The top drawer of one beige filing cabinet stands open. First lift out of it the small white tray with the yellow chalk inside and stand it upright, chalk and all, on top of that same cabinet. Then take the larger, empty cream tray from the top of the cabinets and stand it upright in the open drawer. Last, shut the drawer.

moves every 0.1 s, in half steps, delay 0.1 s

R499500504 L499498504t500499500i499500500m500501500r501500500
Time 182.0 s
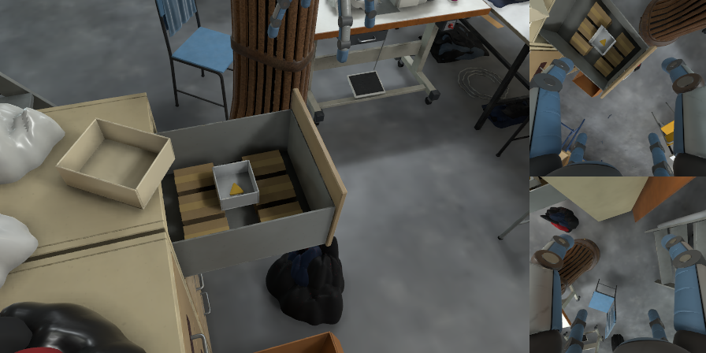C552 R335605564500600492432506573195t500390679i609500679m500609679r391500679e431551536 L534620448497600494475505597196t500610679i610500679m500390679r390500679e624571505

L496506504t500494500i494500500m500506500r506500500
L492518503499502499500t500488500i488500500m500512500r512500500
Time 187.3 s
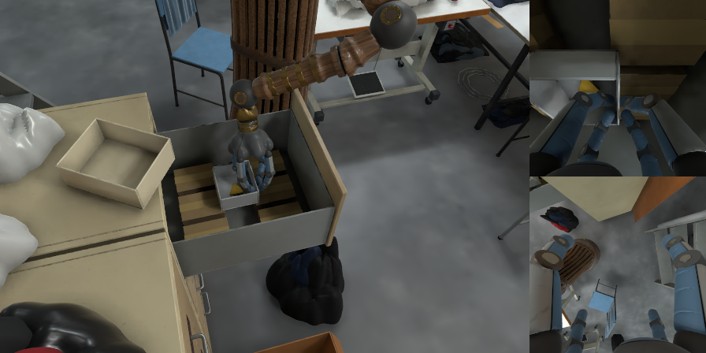C552 R335605564500600492432506573195t500390679i609500679m500609679r391500679e432551536 L498749437510590457552531579019t500517679i521500679m500479679r479500679e581634474

Lt500494500i495500500m500505500r505500500
Lt500494500i494500500m500506500r506500500
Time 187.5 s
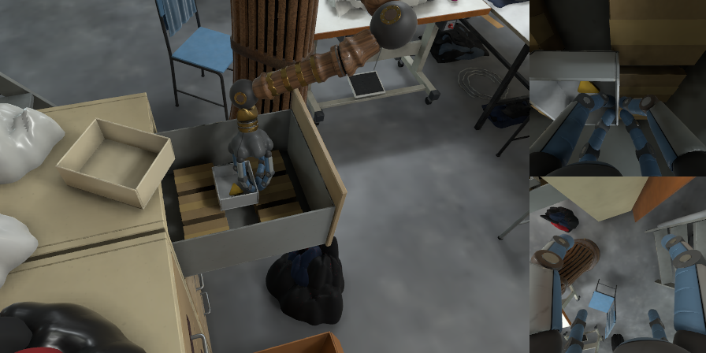C552 R335605564500600492432506573195t500390679i609500679m500609679r391500679e432551536 L498748437511590457552531579013t500514679i518500679m500482679r482500679e581634474

L500494503t500500499i499500499m500501499r506500499
L500490503500500503500r506500500
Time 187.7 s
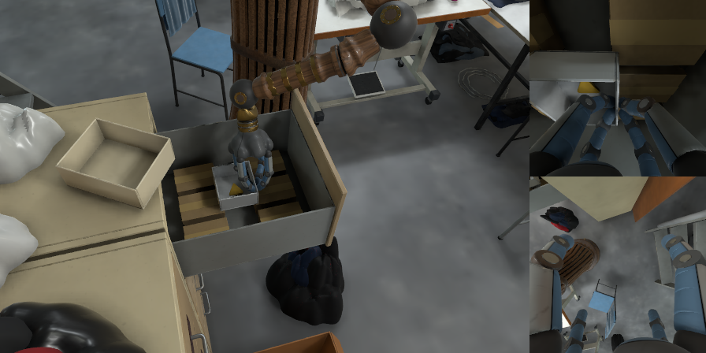C552 R335605564500600492432506573195t500390679i609500679m500609679r391500679e432551536 L498748437510590457553531579010t500512680i516500680m500483680r485500679e581634474

L500480503499502504500r506500500
L502468504499502504500t500491496i489501495m499511495r508500495
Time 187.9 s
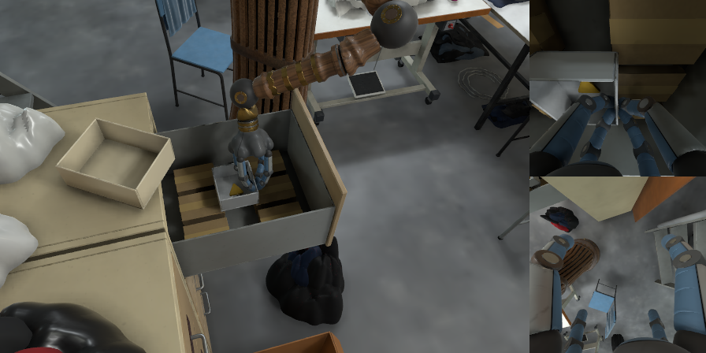C552 R335605564500600492432506573195t500390679i609500679m500609679r391500679e432551536 L498748437510590457552532579011t500513679i517499679m501483679r487500679e582634474

L502458504499502504500t500479488i472501483m499528483r525500481e510476498
L499452504t500469479i459501469m499542469r538500466e510468495
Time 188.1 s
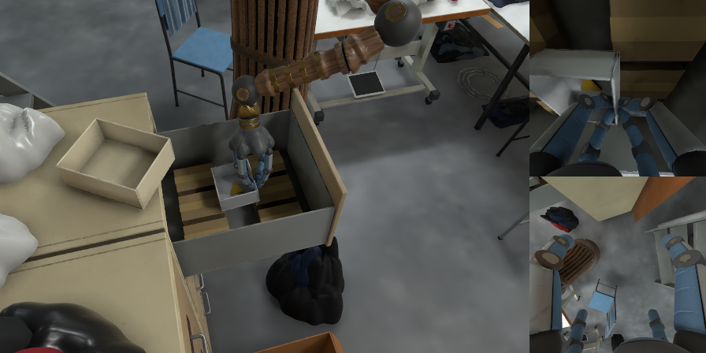C552 R335605564500600492432506573195t500390679i609500679m500609679r391500679e432551536 L498745437508590457552533578010t500513679i516499679m501483679r489500680e584632475

L499454504499502501500t500468476i457501464m497542465r542500462e507472496
L499464504i458502465m496540466r540501464e506480497
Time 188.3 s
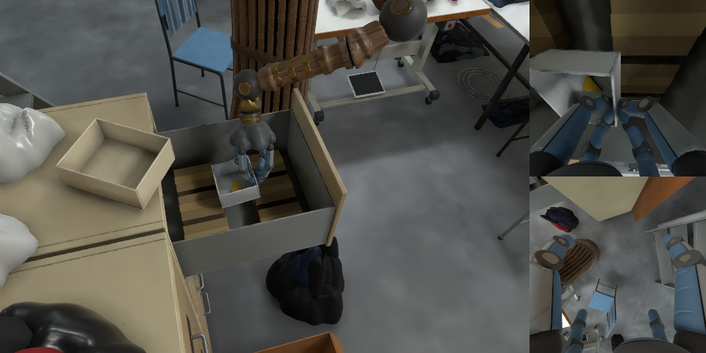C552 R335605564499600492432506573195t500390679i609500679m500609679r391500679e432551536 L498739437507590456553534578003t500510678i513499678m503487677r490500678e586628474

L499478501m496540467r540501465e501492499
Lm495540467e499498499
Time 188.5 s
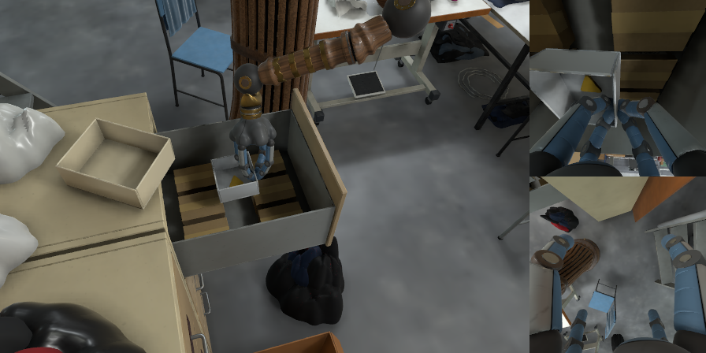C552 R335605564500600492432506573195t500390679i609500679m500609679r391500679e432551536 L498736438506590456553534578002t500509678i513498678m503488677r490499677e587626474

hold
hold
